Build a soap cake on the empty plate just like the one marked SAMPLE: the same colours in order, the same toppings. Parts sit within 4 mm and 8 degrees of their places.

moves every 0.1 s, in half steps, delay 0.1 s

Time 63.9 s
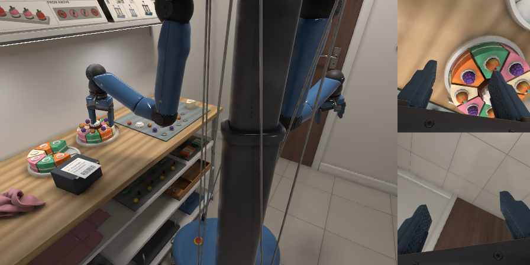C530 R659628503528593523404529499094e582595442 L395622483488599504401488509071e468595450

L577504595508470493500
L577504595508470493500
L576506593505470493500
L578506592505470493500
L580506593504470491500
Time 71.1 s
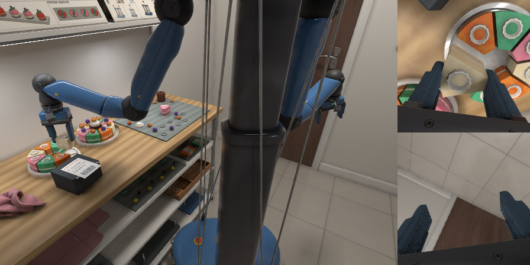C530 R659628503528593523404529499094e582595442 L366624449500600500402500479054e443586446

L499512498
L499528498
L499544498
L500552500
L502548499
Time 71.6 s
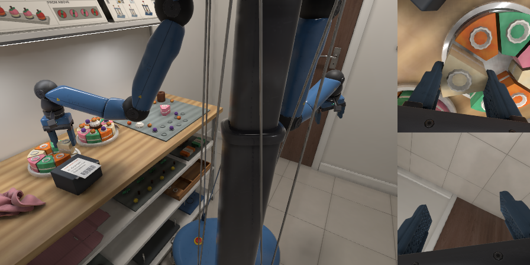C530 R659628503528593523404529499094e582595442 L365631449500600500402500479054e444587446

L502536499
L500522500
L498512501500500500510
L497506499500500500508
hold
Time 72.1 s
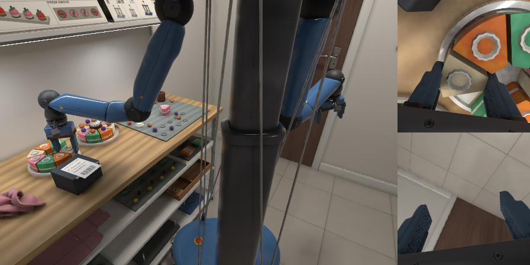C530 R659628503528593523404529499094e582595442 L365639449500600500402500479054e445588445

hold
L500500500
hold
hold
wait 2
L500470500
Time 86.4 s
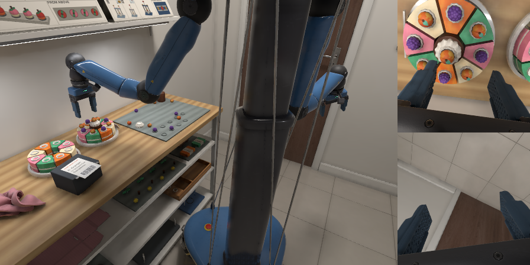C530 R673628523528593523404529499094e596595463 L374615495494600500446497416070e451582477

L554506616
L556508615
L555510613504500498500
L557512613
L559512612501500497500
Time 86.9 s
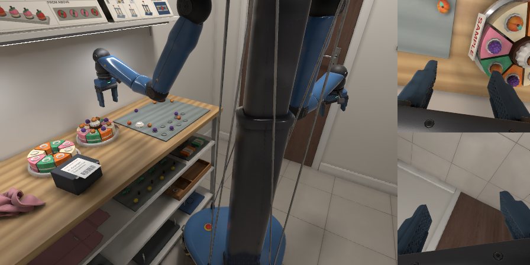C530 R673628523528593523404529499094e596595463 L389617527494600502445499416070e458584488

L560512611501500497500
L562514610501500497500
L566516608501500497500
L566514608501500497500
L567514607501500497500
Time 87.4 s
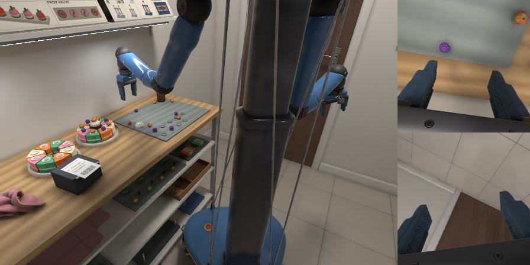C530 R673628523528593523404529499094e596595463 L406621558497600502446500416070e462581501

L570514608501500497500
L571514605499500498500
L573514604499500498500
L572514602
L565512590501500497500
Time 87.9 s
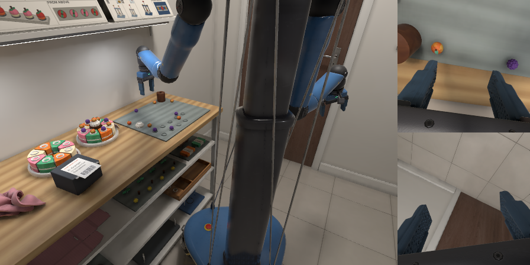C530 R673628523528593523404529499094e596595463 L426625587499600500446500416070e467573518

L555508575
L540506553
L524506532500500500500
L510504515
hold
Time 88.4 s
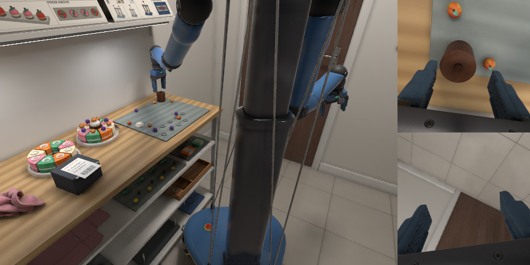C530 R673628523528593523404529499094e596595463 L439628605499600500446499416070e470561532

L500498500
hold
L500502500
L499512503
L500520504
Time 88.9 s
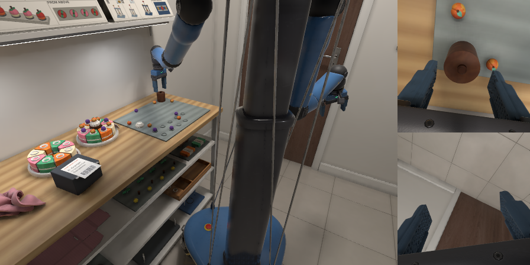C530 R673628523528593523404529499094e596595463 L440628606500600500446500416070e470560532

L501524502
L500526500500500500475
L500518500
L500510500
hold
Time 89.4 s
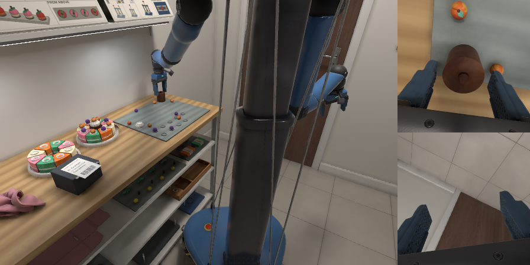C530 R673628523528593523404529499094e596595463 L440634606500600500446500416070e469557534

hold
hold
hold
L500500500500500500491
hold
hold
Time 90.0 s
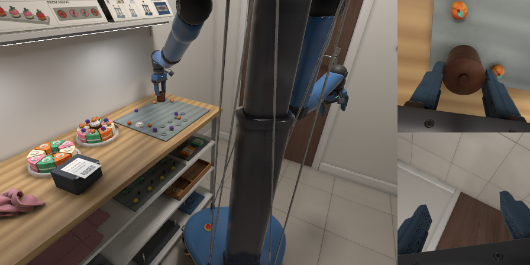C530 R673628523528593523404529499094e596595463 L440635606500600500446500416052e469557535

L500470500
L499442498
L494438485505500502500
L486446466508500502500
L473454442508502502500
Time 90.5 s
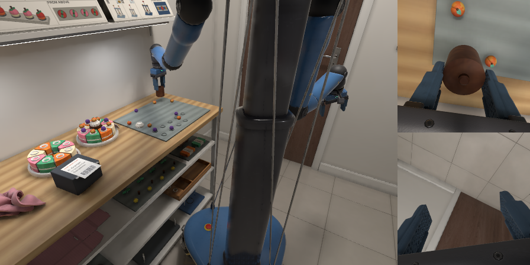C530 R673628524528593522404529499094e596595463 L439624604499600503446501416052e470563530

L460460422507500505500
L451468402506500506500
L444472389506500506500
L441474384506500506500
L441476384505500509500
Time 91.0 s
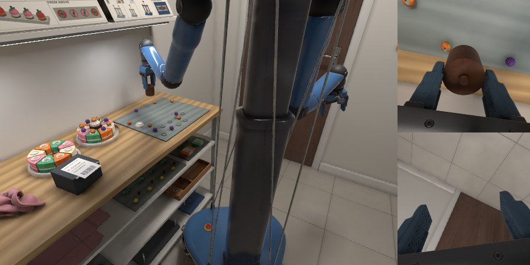C530 R673628523528593523404529499094e596595463 L426614580494599510445505416052e470579511

L441480384505500509500
L441482384503500510500
L442482386501498511500
L442482386501498511500
L440484387500500509500
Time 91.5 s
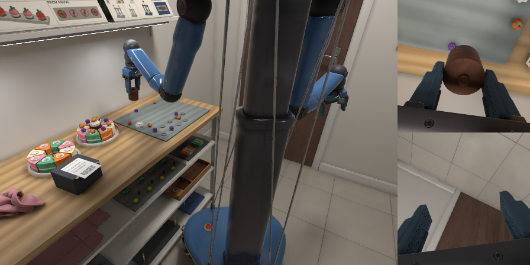C530 R673628523528593523404529499094e596595463 L411609548485598514445504416052e471588492

L440484387499500510500
L441486388497498511500
L441488388494498510500
L441490388493498508500
L440490389492498507500
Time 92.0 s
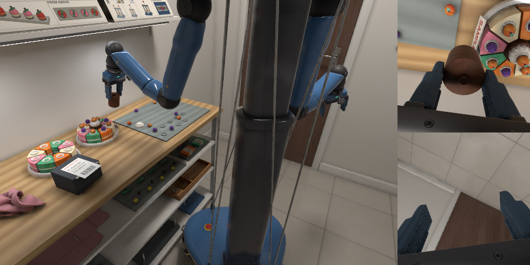C530 R673628523528593523404529499094e596595463 L395605518476596512446497416052e470590480

L437492389491498505500
L437494389491500500500
L435498390490500499500
L433502391491498496500
L432506389491498491500
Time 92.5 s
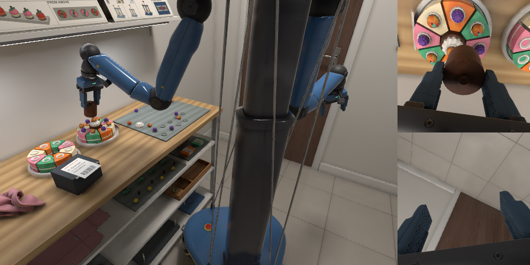C530 R673628523528593523404529499094e596595463 L378604487475597505447491416052e461588473

L432512389492500486500
L431524390493500483500
L431534390496498484500
L435538398498500483500
L446538413499500485500
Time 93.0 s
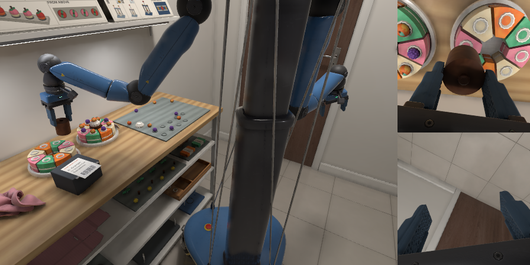C530 R673628523528593523404529499094e596595463 L359611458490600500446494416052e443578463

L459536438500500487500
L473530460500500491500
L487516480500500496500
hold
hold
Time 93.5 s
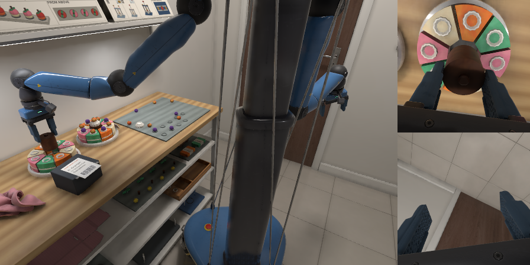C530 R673628523528593523404529499094e596595463 L351618445500600500446500416052e431566456

hold
L500512500
L500528500
L500544500
L500554500
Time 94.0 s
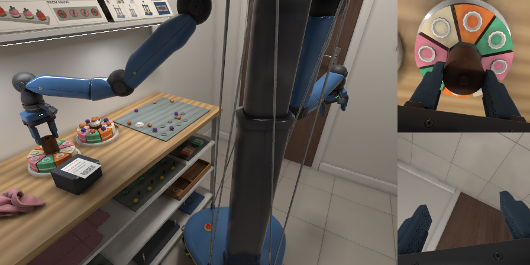C530 R673628523528593523404529499094e596595463 L352623445500600500446500416052e431567456

L500548500
L500536500
L500522500
L500512500500500500510
L500502500500500500508
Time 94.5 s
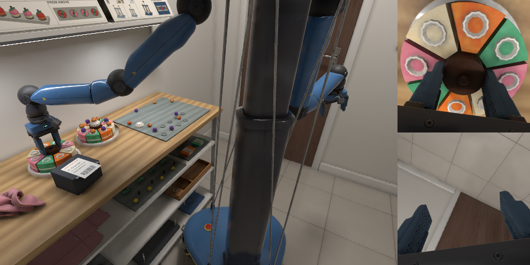C530 R673628523528593523404529499094e596595463 L351634446500600500446500416052e430566456

hold
hold
hold
hold
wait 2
L500476500
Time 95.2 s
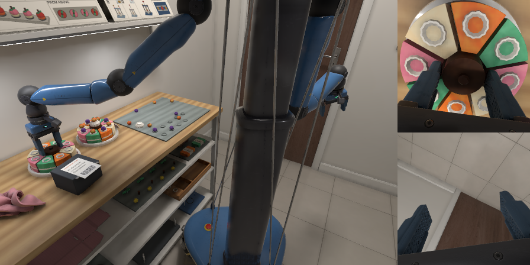C530 R673628523528593523404529499094e596595463 L351634446500600500446500416060e430566456

L503454501
L510450510500498504500
L521460523499496507500
L537468539499494507500
L553474555499494507500
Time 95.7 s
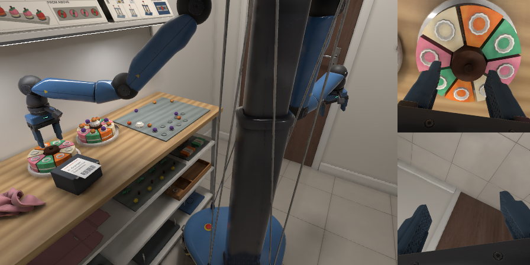C530 R673628523528593523404529499094e596595463 L354624448497600500447498415060e435571458

L568480570501492506500
L578484580502488508500
L583488585504488507500
L583490585505488504500
L580492584505488504500
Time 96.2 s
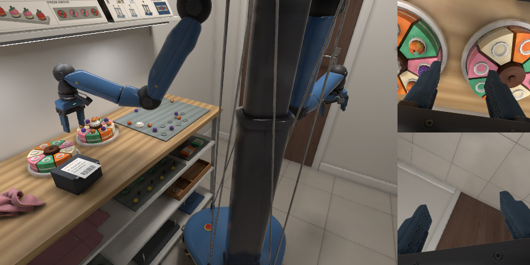C530 R673628523528593523404529499094e596595463 L372618467489599500455495411060e455585466

L580496584505490504500
L581500586506490503500
L581502586508488502500
L583504585507488501500
L582508583507490496500
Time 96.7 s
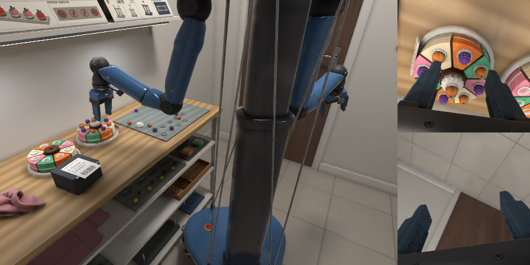C530 R673628523528593523404529499094e596595463 L394617490484599503465497406060e474593471

L580514584506490494500
L577520583505490493500
L571528575503490489500
L561538562500492488500
L544550547498494488500
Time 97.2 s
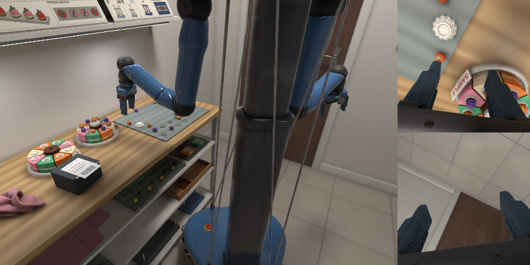C530 R673628523528593523404529499094e596595463 L416621512488599506474503403060e486595472

L528562530495496487500
L513562516493498488500
L505554504494500489500
L500530500497500495500
hold
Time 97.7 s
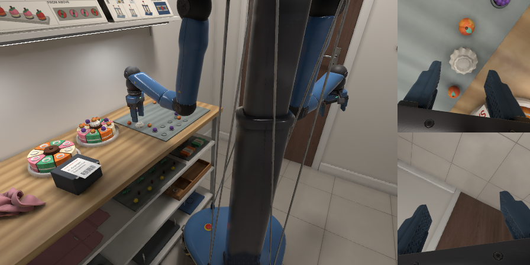C530 R673628523528593523404529499094e596595463 L423637520499600500477500403060e486595473

hold
hold
L500500500
L500508500
L502520499
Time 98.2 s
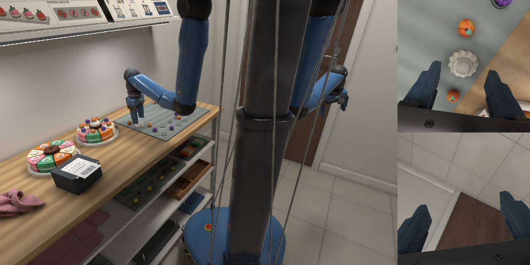C530 R673628523528593523404529499094e596595463 L423638520500600500478500403060e486595473

L503530501
L503534501
L502528499500500500477
L500518500
L500508500
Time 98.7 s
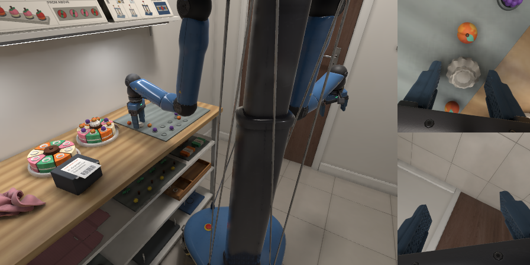C530 R673628523528593523404529499094e596595463 L423645520500600500478500403060e487595473

hold
hold
L500500500
hold
hold
L500500500500500500494
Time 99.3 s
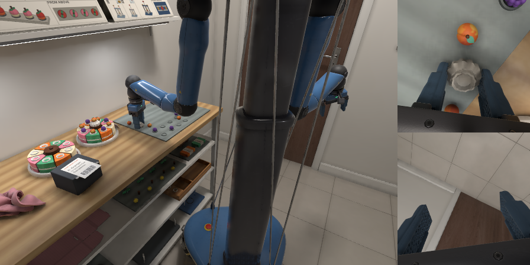C530 R673628523528593523404529499094e596595463 L423646520500600500478500403043e487595473

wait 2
L500476500
L500450500
L500434500501500502500
L498426496502500504500
L490424490508500511500
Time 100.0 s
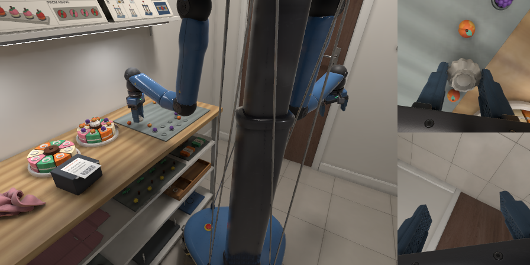C530 R673628523528593523404529499094e596595463 L423635520498600501477500403043e487595473

L479430477512500518500
L463446461509502516500
L447460445502504512500
L432472430498504508500
L423484421496502505500
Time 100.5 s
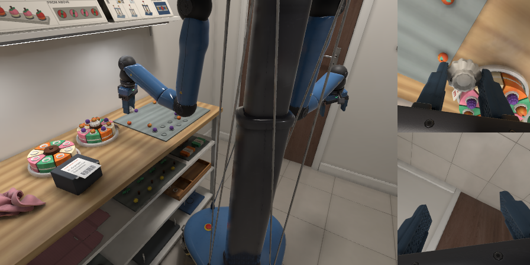C530 R674628523528593523404529499094e596595463 L413619509486599508475504403043e486595471

L418492417494502501500
L420498416493504499500
L420502416492504498500
L420506416494504497500
L419510414494504494500
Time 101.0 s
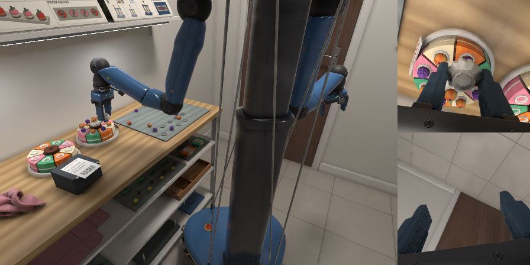C530 R673628523528593523404529499094e596595463 L391618487487599503472499404043e473592471

L419512414494504494500
L418512417494504494500
L418512417496504493500
L418512417499504494500
L421512418499504494500
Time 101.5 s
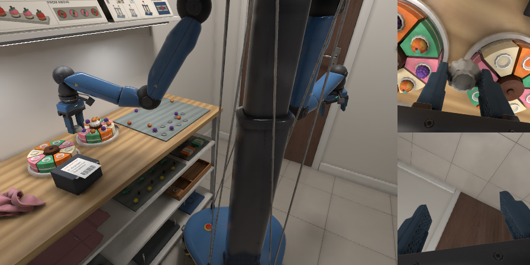C530 R673628523528593523404529499094e596595463 L369622463494600500468498405043e452584465

L428512427499504494500
L439510438500504496500
L457508455498502496500
L474506473499502498500
L487504489
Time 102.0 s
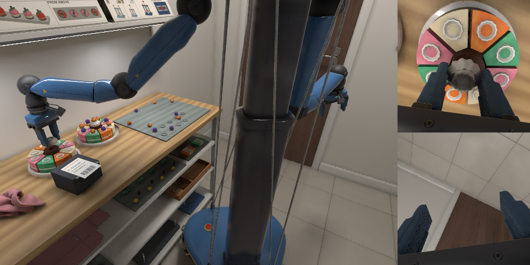C530 R673628523528593523404529499094e596595463 L353625446500600500465500406043e433569457

hold
L498500501500500500500
hold
hold
L498508501
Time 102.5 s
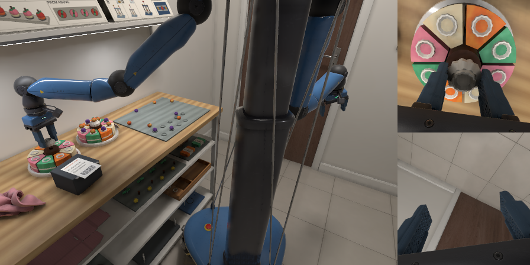C530 R673628523528593523404529499094e596595463 L352625445500600500465500406043e431567456

L499518503
L499522503
L498520501
L500514500
L500508500
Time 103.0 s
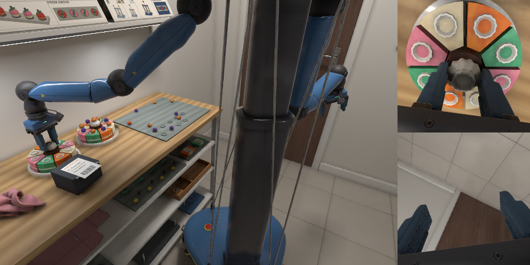C530 R673628523528593523404529499094e596595463 L351630446500600500465500406043e430566456

hold
hold
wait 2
L502500499500500500510
L502500499500500500508
hold
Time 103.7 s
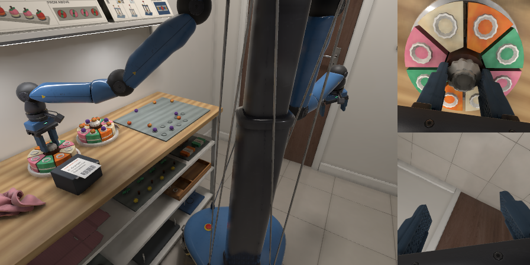C530 R673628523528593523404529499094e596595463 L351631446500600500465500406043e431566456

hold
hold
hold
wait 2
L500476500
L501452502
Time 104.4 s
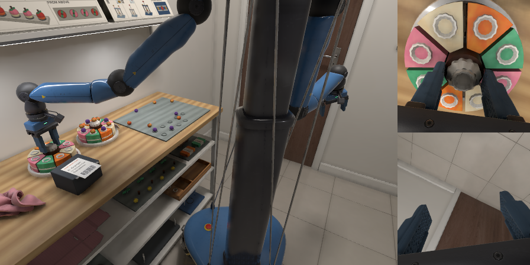C530 R673628523528593523404529499094e596595463 L352630446500600500465500406051e431566456

L505452513
L514464529499502503487
L526472552
L537478571499502503500
L545484591
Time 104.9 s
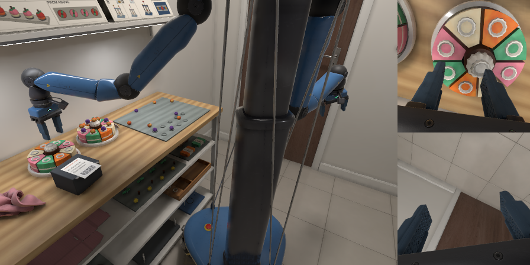C530 R673628523528593523404529499094e596595463 L355619454498600500464499407043e435571460

L552490604501502502500
L556494606501504502500
L558496607503504501500
L560498606503504501500
L560500606
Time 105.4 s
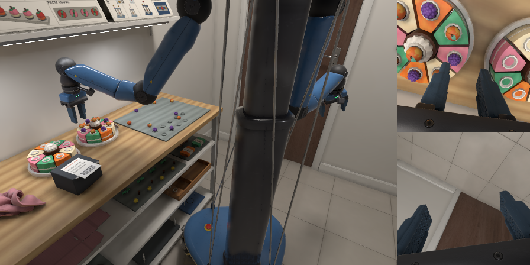C530 R673628523528593523404529499094e596595463 L370617482495600500461498408038e448581471

L562502605503502501500
L562504605503504501500
L564508604502504499500
L565510602502504499500
L566512601504504498500
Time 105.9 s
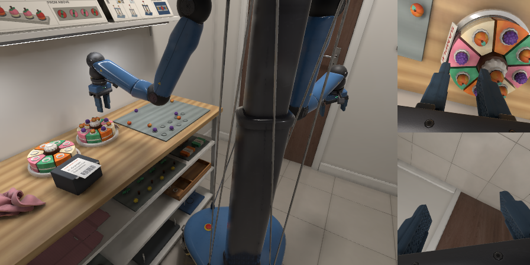C530 R673628523528593523404529499094e596595463 L388618511494600501458499409038e459586480

L566516601
L569518601501502497500
L571518600501504497500
L570520599501504497500
L572522598501504497500
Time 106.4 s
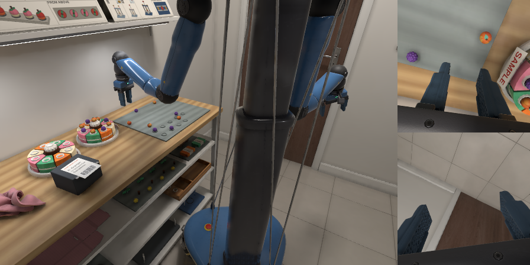C530 R673628523528593523404529499094e596595463 L407623539496600502455500411038e467588488

L573522597501504497500
L572522595501504497500
L572522595
L574524594501502497500
L576522593501504497500
